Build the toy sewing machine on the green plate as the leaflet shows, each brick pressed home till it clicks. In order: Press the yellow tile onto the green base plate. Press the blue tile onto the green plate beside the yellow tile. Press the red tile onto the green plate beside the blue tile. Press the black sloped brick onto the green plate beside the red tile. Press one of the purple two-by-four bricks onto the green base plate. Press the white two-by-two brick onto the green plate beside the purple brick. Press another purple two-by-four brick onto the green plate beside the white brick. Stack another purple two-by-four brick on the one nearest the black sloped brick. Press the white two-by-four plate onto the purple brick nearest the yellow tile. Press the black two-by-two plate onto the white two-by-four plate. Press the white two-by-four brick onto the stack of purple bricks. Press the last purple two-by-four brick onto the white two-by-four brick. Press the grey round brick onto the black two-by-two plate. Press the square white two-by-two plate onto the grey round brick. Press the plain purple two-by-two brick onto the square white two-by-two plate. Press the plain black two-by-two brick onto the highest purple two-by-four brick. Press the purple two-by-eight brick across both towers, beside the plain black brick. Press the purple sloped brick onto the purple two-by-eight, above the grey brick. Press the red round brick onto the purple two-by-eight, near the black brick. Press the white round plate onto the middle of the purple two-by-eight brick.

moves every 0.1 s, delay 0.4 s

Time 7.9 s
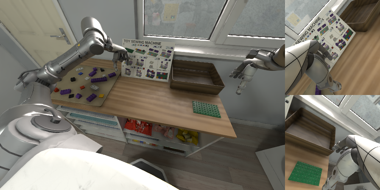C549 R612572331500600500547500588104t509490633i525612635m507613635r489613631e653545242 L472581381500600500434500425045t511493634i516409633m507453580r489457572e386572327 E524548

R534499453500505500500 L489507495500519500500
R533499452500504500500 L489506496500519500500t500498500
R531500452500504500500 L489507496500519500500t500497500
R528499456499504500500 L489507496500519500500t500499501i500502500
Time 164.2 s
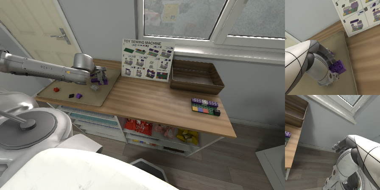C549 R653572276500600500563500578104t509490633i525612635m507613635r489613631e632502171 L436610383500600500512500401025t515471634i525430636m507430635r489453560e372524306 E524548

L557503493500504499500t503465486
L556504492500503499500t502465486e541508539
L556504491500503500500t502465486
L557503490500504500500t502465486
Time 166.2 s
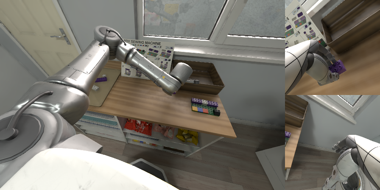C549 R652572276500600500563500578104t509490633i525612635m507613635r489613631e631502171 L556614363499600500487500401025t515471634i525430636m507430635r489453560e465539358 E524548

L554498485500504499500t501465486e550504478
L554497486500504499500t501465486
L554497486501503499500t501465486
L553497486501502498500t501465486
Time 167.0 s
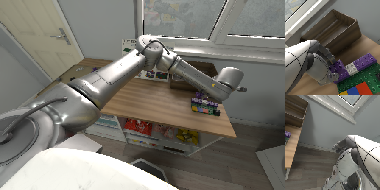C549 R652572276500600500563500578104t509490633i525612635m507613635r489613631e631502171 L602613350499600500477499403025t515471634i525430636m507430635r489453560e507543342 E524548

L512511497t501465486
L504509500t501465486
L500505500t501465486
L498501500500500499500t501465486
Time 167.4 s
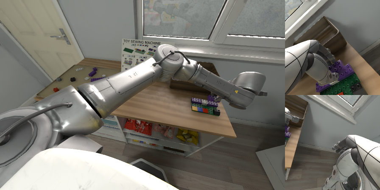C549 R652571276500600500563500578104t509490633i525612635m507613635r489613631e631502171 L619615346499600500476499403025t515471634i525430636m507430635r489453560e523546329 E524548

Lt500465486
Lt500465486
Lt500465486
Lt500465486
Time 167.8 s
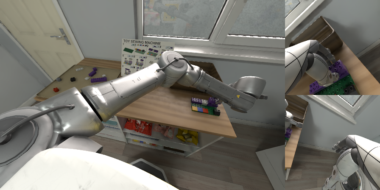C549 R652571276500600500563500578104t509490633i525612635m507613635r489613631e631502171 L621618345499600500476500403025t515471634i525430636m507430635r489453560e526550325 E524548

Lt500465486
Lt500465486
Lt500465486
L498499500t500465486
Lt500465486
Lt500465486
L498498499t500465486
Lt500465486
L498499499t500465486
L497502499500502500500t500465486
L496503500t500465486
L497503500t499465486
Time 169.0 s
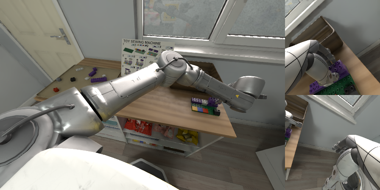C549 R652571276500600500563500578104t509490633i525612635m507613635r489613631e631502171 L621618345500600500476500403025t515471634i525430636m507430635r489453560e526550326 E524548

L498504499t499465486
L499505499t499465487
L499506499t499465487
L498507500t499465487
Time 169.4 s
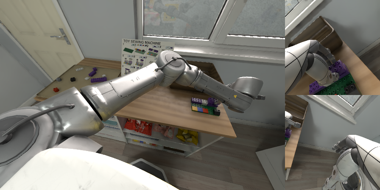C549 R652571276500600500563500578104t509490633i525612635m507613635r489613631e631502171 L620619346500600500475500403025t515471634i525430636m507430635r489453560e525550327 E524548

L498510500t499465487
L498513500t499465487
L498515499t499465487m500516494
L498518499t504464486i498519494m499516493
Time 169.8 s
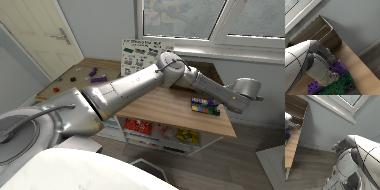C549 R652571276500600500563500578104t509490633i525612635m507613635r489613631e631502171 L621621346500600500475500403025t515471634i525430635m507430635r489453560e525552327 E524548

L499520499t504465486
Lt504465487
Lt504464487
Lt504464487
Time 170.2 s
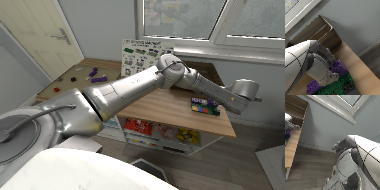C548 R652571276500600500563500578104t509490633i525612635m507613635r489613631e632502172 L621622346501600501475501403025t515472634i525430635m507430635r489453560e526553327 E524548

Lt504464487
L498513499t504464487e501504498
L498504499t504464487e502497499
L498499498t502481495i499509497m500508497
L498499498t500500499i500501500m500501500
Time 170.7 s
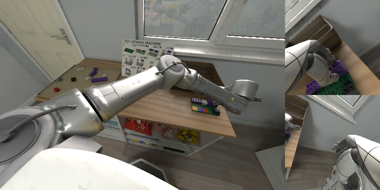C548 R653571277500600500563500578104t509490633i525612635m507613635r489613631e633502173 L622623347501600501475501403025t515472634i526431635m506431634r489453560e527554327 E524548

L498499498t500501500i500499500m500500499
L498498498
L498494499t500499500i500499500m500499500
L498488500t500499500i500499500m500499500
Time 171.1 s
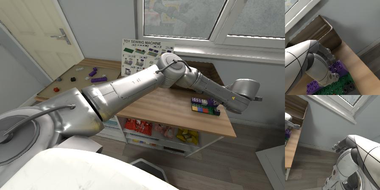C549 R652572276500600500563500578104t509490633i525612635m507613635r489613631e632502172 L621622346500600500475500403025t515473634i526431635m506431634r489453560e526552326 E524548

L498483500t500503500i500495500m500495500
L498480499t499505500i500492500m500492500r500502505
L499484499t499504500m500493501
Lt500501500r500501506
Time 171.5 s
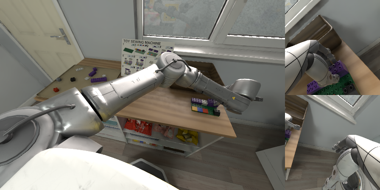C549 R652571276500600500563500578104t509490633i525612635m507613635r489613631e631502171 L621621345500600500475500403030t514475634i526429635m506429634r489453560e525551326 E524548

Lr500501506
Lr500501505
L498499499r500501504
Li499498500
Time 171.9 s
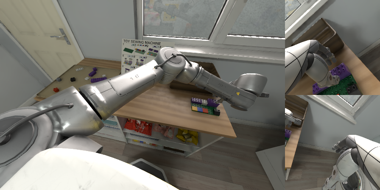C549 R652571276500600500563500578104t509490633i525612635m507613635r489613631e631502171 L621614345500600500475500403041t514479634i526422635m506422634r489455564e525547327 E524548

Lt499507502i498490502m500509496
Lt497518502i495478502m499523478
Lt496526500i495473500m500530457
Lt497524498i494478497m501521453
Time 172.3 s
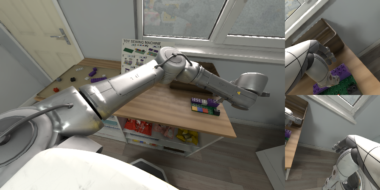C549 R652572276500600500563500578104t509490633i525612635m507613635r489613631e631502171 L621614345500600500475500403041t514479634i526421635m506421635r489456570e525547327 E524548

Li495488497m501507471
Lm501501489
Lm500500496
hold
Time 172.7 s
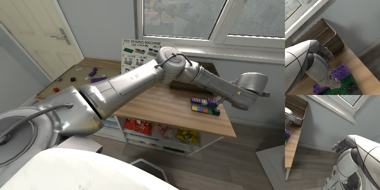C549 R652572276500600500563500578104t509490633i525612635m507613635r489613631e631502171 L621614345500600500475500403057t511496636i522399637m505445612r489456571e525547327 E524548

hold
hold
hold
hold
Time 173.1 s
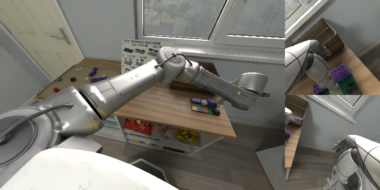C549 R652572276500600500563500578104t509490633i525612635m507613635r489613631e631502171 L621614345500600500475500403073t509510633i517388634m507453581r489456571e525547327 E524548

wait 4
L489499503t501495500i500508501
L478499506500499500500t501491501i499511501
L464498512500497500500t502489501i500512501e474492525
L454498515500496500500t502489500i500510500e467490529
L447498517500495500500t502489498i500511496e459493532
L445499517499495500500t502490495i500511493e458494529
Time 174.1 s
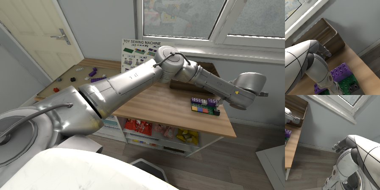C549 R652572276500600500563500578104t509490633i525612635m507613635r489613631e631502171 L618614346500600500475500403068t509507634i517393635m507453580r489456571e523547329 E524548

L444499518499495501500t502491492i500510490
L444499518499495501500t502491490i500509492
L444498518500495501500t502491493i500504495
L443499518500495501500t501497496i500504498e454496518
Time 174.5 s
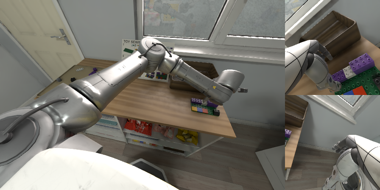C549 R652572276500600500563500578104t509490633i525612635m507613635r489613631e631502171 L599614353501600501481501402045t512492633i516408633m507453580r489456571e509544341 E524548

L443499518499494501500t500499499e453492515
L443499518499494501500e454495512
L444499518500495501500t500498500e454496509
L444499518500495501500t500497500e452495507
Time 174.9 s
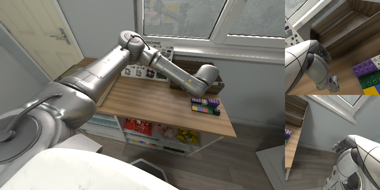C549 R652571276500600500563500578104t509490633i525612635m507613635r489613631e631501171 L576613360501600501487501401029t515481623i517418624m507453580r489456571e489541351 E524548

L443500518500495501500t500497500i501504499m500500499e452495504
L444499518500495500500t500501500i500499500m500501500e450497502
L444499518499495500500t500499500i500501500e452497498
L444498518499495501500i499498501m500500501e451496496
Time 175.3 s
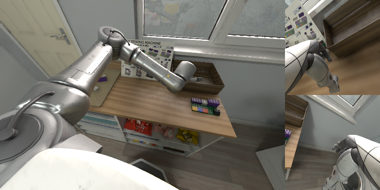C549 R652571276500600500563500578104t509490633i525612635m507613635r489613631e631501171 L553613368500600501495501400027t515480622i517420623m507453580r489456571e469539357 E524548

L444499517500494501500t500499500e453495493
L445498518500494500500i500499500e453493490
L444500518500495500500e453495487
L444498518500495500500
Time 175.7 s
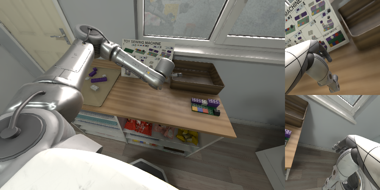C549 R652571276500600500563500578104t509490633i525612635m507613635r489613631e632501171 L530613376500600500502500400025t515479622i517421623m507453580r489456571e447537358 E524548

L444499517500495501500
L444499518500495501500
L445499518500495500500e461494480
L444499518500495500500e465492479
